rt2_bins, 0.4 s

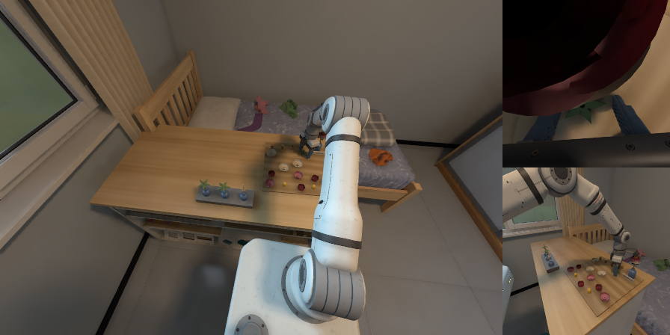R 718 -23 25, 0 0 -100, -86 -52 0, 67. Base. Camera -2 163 757, 60 11 -79, 17 -98 0

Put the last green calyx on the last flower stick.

0 128 128 126 128 128 128 222 128 128 128
